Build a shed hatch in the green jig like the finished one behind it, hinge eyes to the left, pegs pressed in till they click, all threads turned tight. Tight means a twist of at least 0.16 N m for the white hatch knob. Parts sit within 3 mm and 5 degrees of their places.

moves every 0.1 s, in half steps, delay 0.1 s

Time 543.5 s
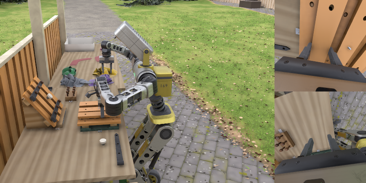C522 R441660745500600500599500512048e485633795 L446689623500600500486500599055e470643556

L496510499
L498512500
L500508500
L500504500
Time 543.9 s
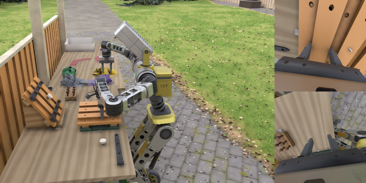C522 R441660745500600500599500512048e485633795 L446692623500600500486500599055e471644556

L500502500500500500517
hold
hold
hold
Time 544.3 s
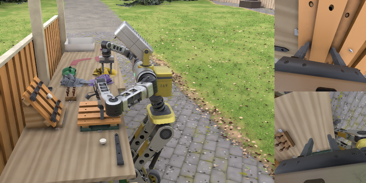C522 R441660745500600500599500512048e485633795 L446692623500600500486500599072e471644556

L500498500
L500482500
L501462496
L509446477
L518438459
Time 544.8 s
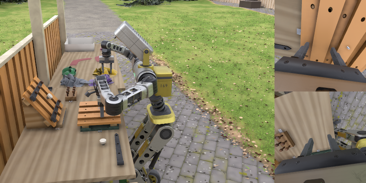C522 R441660745500600500599500512048e485633795 L446686622500600500486500599072e471642556

L523438446
L523442438
L525446435
L525452435
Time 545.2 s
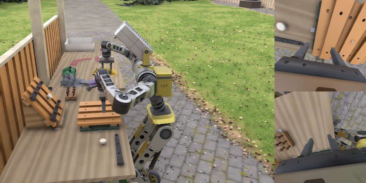C522 R441660745500600500599500512048e485633795 L452671608500600501486499599072e485635546

L525476437
L524502441
L519518455
L512520469
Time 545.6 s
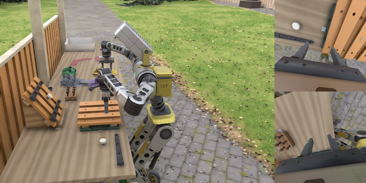C522 R441660745500600500599500512048e485633795 L457670596500600501486499599072e499635541

L505512485
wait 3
L500500500
B500500501
B500500506
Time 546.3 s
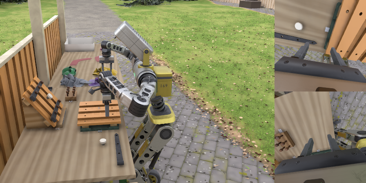C522 R441660745500600500599500512048e485633795 L457671594500600500486500599072e502636540

B500500513
B500500519
B500500525
B500500532
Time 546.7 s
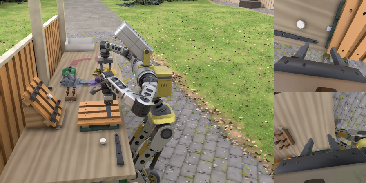C522 R438660741500600500599500517048e478633793 L461671591500600500482500598072e509636539

B500500539
L502500500 B500500544
R500500498 B500500549
B500500554
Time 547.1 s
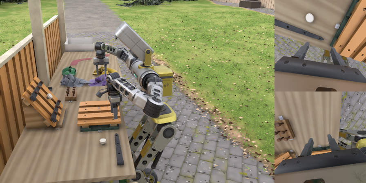C522 R430660730500600500596500529048e462633786 L471671583500600500470500595072e527636538

B500500559
B500500564
B500500568
B500500571
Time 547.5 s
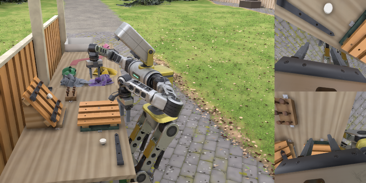C522 R421660714500600500590500544048e446633776 L486671576500600500454500589072e546636540

L502500498 B500500574
B500500577
B500500579
B500500581
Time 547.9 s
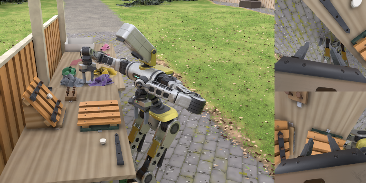C522 R414660689500600500577500563048e424633755 L509671570500600500435500576072e575636549

B500500582
B500500582
B500500582
B500500582
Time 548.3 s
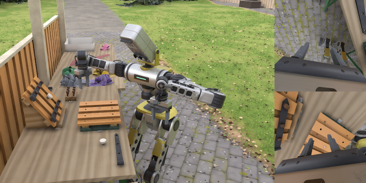C522 R413660657500600500556500583048e402633719 L537671569500600500416500555072e610636571

B500500581
B500500580
B500500578
B500500575
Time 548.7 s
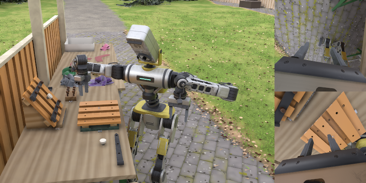C522 R418660633500600500537500593048e395633696 L559671575500600500406500535072e627636589

B500500572
B500500568
L498500500 B500500564
B500500560
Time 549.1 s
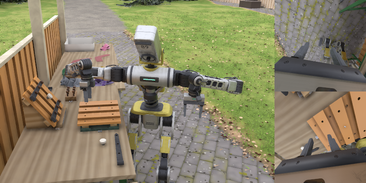C522 R430660608500600500513500599048e393633660 L581671587500600500401500511072e645636620

B500500556
B500500551
B500500545
B500500539
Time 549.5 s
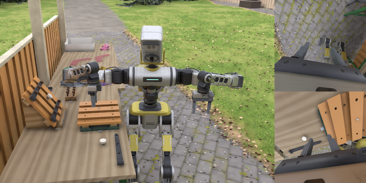C522 R442660593500600500496500600048e396633639 L594671598500600500400500494072e652636640

B500500533
B500500527
R498500500 L500500498 B500500521
B500500514
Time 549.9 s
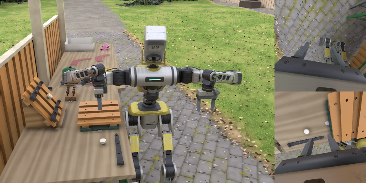C522 R450660586500600500486500599048e399633628 L601671605500600500401500484072e654636651

B500500508
B497500502
B486500500
B471500500
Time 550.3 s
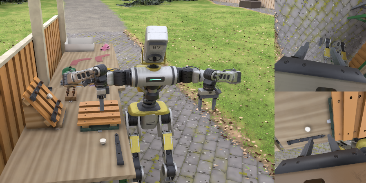C522 R451660585500600500484500599048e399633629 L602671607500600500402500482072e653636655

R499498506 B457500500
B448500500
B445500501
B449500501
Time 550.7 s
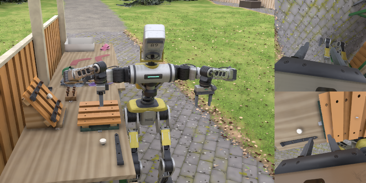C522 R448660605500600500484500599048e396633650 L599671627500600500402500482072e650636676

B457500500
B470500500
B486500500
B498500495
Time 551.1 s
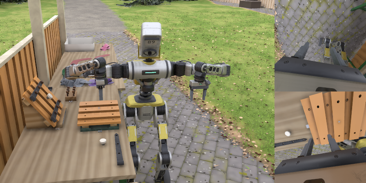C522 R445660622500600500484500599048e394633664 L596671644500600499402500482072e648636691

B502500484
B501500470
R497500503 L498500500 B500500456
L498500498 B500500445
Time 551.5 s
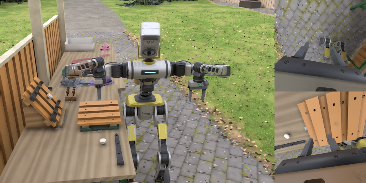C522 R440660626500600500490500600048e390633674 L592671638500600500401500489072e646636679

R498500500 L498500498 B500500437
B499500431
B499500429
B500500430
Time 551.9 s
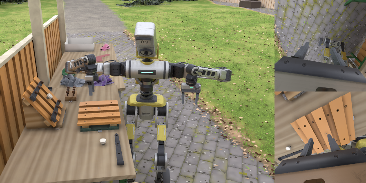C522 R425660644500600500511500599048e386633702 L577671625500600500400500509072e637636653

B500500434
B500500441
B500500451
B500500464
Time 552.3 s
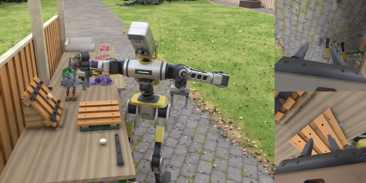C522 R415660663500600500530500595048e388633726 L559671615500600500404500528072e625636631

R502500498 B500500477
hold
L502500502
hold
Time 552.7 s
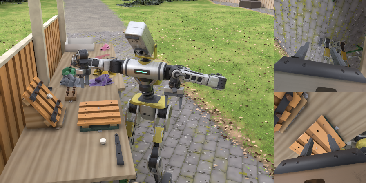C522 R412660669500600500535500594048e389633731 L554671613500600500406500534072e622636627

hold
hold
R483502514500506500500
R463506529500512500500
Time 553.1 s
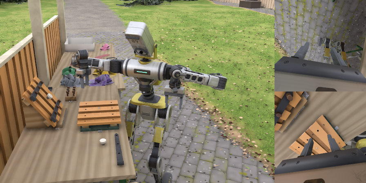C522 R412660669500600500535500594048e389634733 L555671613500600500406500533072e623636628

R442510546500520500500
R427514557500524500500
R422518562500526500500
R422520562500528500500
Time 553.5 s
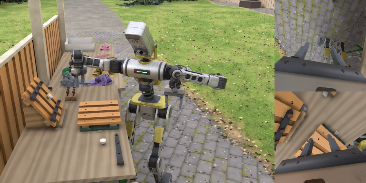C522 R401662678500600500548500588048e393636744 L554671613500600500406500533072e623636628

R422522562500528500500
R422524562500526502500e537486555 Le500502500
R421526560500526502500e537468549
R423526560500526502500
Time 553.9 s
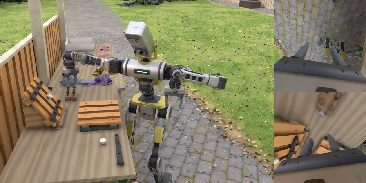C522 R381668694501600500567500574048e403633761 L554671613500600500406500533072e622636627

R423528560500526502500
R423530560500526500500
R423532560500526500500
R425534558500526502500
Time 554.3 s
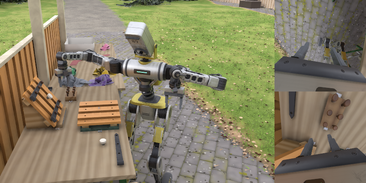C522 R364674708501600500581500559048e407631765 L554671613500600500406500533072e622637627

R425538558500526502500
R425538558500524500500e492506492
R425538558500524500500e484508483
R426540555500526502500e481512480
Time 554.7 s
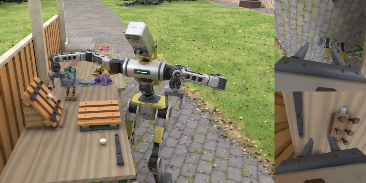C522 R347682721501600500591500542048e405632763 L554671613500600500406500533072e622637627

R426540555500526502500
R426538553500524502500
R433540550500522500500
R442538542500520500500
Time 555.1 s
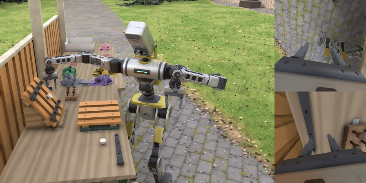C522 R333690733500600500597500526048e401634758 L554671613500600500406500533072e622636627

R456532530500514502500
R471526517500510502500
R485516507
hold
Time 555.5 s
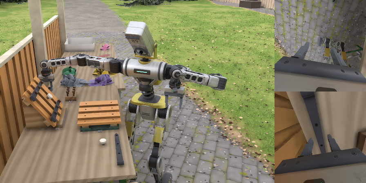C522 R323698741500600500599500514048e394636747 L554671613500600500406500533072e622636627

R500500498
hold
hold
hold
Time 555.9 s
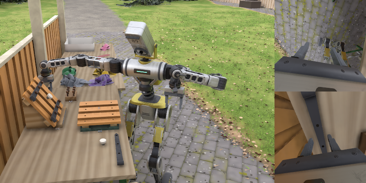C522 R322698741500600500599500514048e394636747 L554671613500600500406500533072e622636627

R501502494
R500504490
R500514492
R500524498
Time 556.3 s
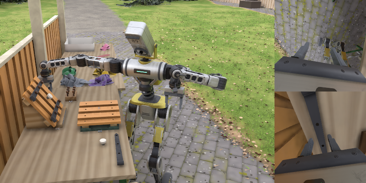C522 R322699739500600500599500514048e394636746 L554671613500600500406500533072e622636627

R500526500
R500524500
R500516500
R500508500
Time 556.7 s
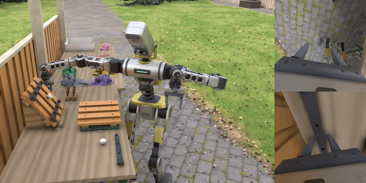C522 R322705739500600500599500514048e393637745 L554671613500600500406500533072e622636627

R500504500
R500502500500500500460
R500500500500500500460
R500500500500500500472
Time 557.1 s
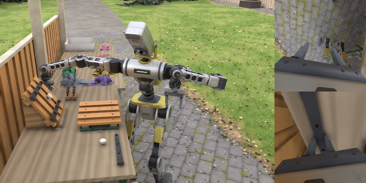C522 R322705739500600500599500514027e393637745 L554671613500600500406500533072e622636627

hold
R502496498500498500500
R509480494500494500500
R520460489500486500500
R543448480500472500500
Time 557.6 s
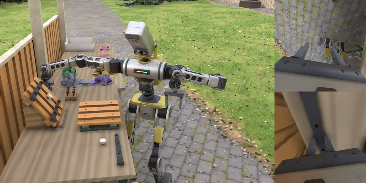C522 R324703738500600500598500518027e395636749 L554671613500600500406500533072e622636627

R565442469500460500500
R576440465500454500500
R582440461500450500500
R585442457500446498500e539496545
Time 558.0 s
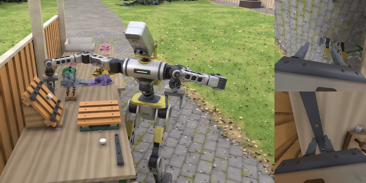C522 R338690732499600500588500547027e405632763 L554671613500600500406500533072e622636627

R589446456500444498500
R590454453500442498500
R592460451500440498500
R593464447500440498500
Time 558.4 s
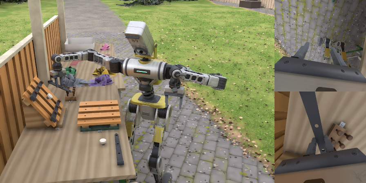C522 R357679722499600500560500580027e412631770 L554671613500600500406500533072e622636627

R592464445500438498500
R590466443500436498500e497506497
R589470439500436498500e492496492
R588476433500436498500e482490482
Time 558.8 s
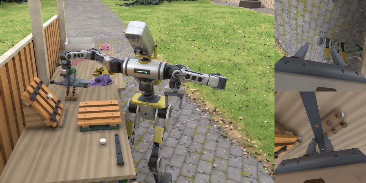C522 R377672709499600500516500599027e412630770 L554671613500600500406500533072e622637627

R586480428500436498500e469494470
R579486421500434498500e453506453
R574492416500432498500
R568498411500434498500
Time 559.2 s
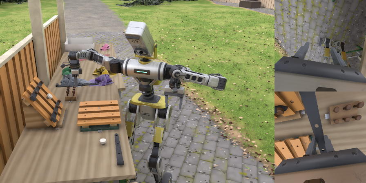C522 R395668693499600500467499594027e403631760 L554671613500600500406500533072e622636627

R564504408500434498500
R553512404500434498500
R546516402500436500500
R540522401498438500500
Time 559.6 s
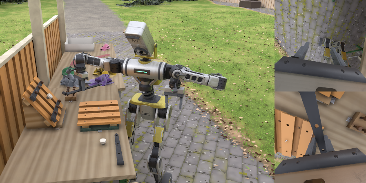C522 R407671672500600501425500566027e390635736 L554671613500600500406500533072e622636627

R533526400498438500500
R529530399500440500500
R525532398500440500500e497522394
R520532405498444500500
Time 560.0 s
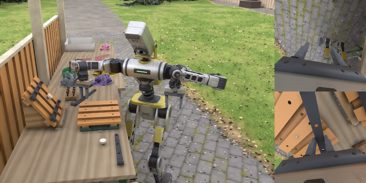C522 R415677650500600501403500523027e387641711 L554671613500600500406500533072e622636627

R514530415498452500500
R510530434498464500500
R507528456498474500500
R501518477498486498500
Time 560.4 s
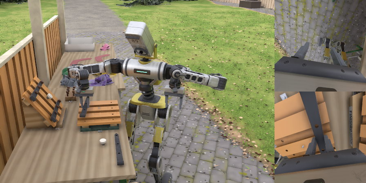C522 R418685633500600501401500489027e389645697 L554671613500600500406500533072e622636627

R498506492
hold
hold
R502494500
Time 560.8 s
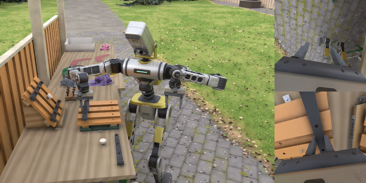C522 R418687631500600500401500486027e390645696 L554671613500600500406500533072e622636627

R503492497
R503502497
R502514500
R500516500
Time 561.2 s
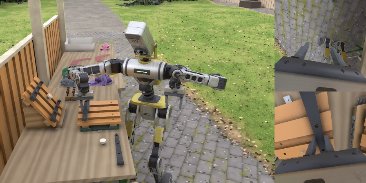C522 R419688631500600500401500486027e390646696 L554671613500600500406500533072e622636627

R500510500
hold
R500502500500500500518
hold
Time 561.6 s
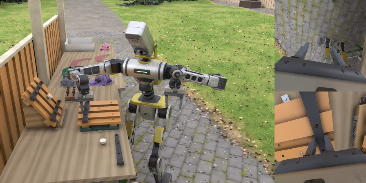C522 R418689631500600500401500486038e390646696 L554671613500600500406500533072e622636627

hold
hold
R500496500
R500480502
R500462508
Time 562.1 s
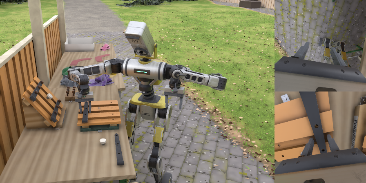C522 R418689631500600500401500486045e390646696 L554671613500600500406500533072e622636627

R500446529
R499436549
R499434562
R500440566
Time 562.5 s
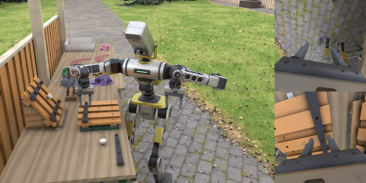C522 R418676639500600500401500486045e388641702 L554671613500600500406500533072e622636627

R498462566
R500488564
R499508551
R499516533
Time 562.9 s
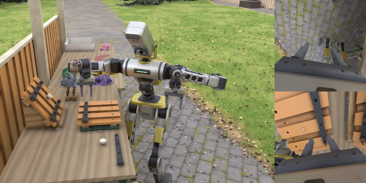C522 R418670653500600500401500486045e387639715 L554671613500600500406500533072e622636627

R502512516
hold
R500502500
hold
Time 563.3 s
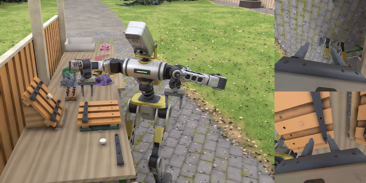C522 R419672656500600500401500486045e387639717 L554671613500600500406500533072e622636627

hold
hold
B500500497
B500500487
B500500474
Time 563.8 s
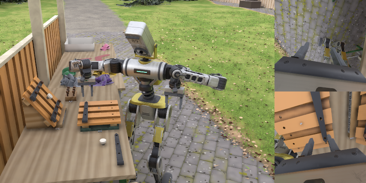C522 R418672657500600500401500486045e387639719 L554671612500600500406500534072e621636626

R498500502 L498500500 B500500460
R498500502500502500500 B500500449
B500500439
B500500433
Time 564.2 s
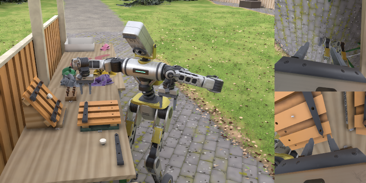C522 R412672671500600500400500501045e390639739 L541671609500600500411500546072e608636611

L498500500 B500500429
B500500428
B500500430
B500500435
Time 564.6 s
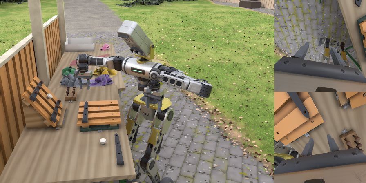C522 R407672695500600500403500523045e401639766 L518671606500600500424500565072e584636593

B500500442
B500500452
B500500464
L502500498 B500500476
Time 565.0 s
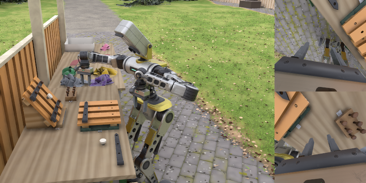C522 R406672713500600500408500539045e411639783 L502671607500600500436500577072e566636585

hold
R500500498 L502500500
hold
hold
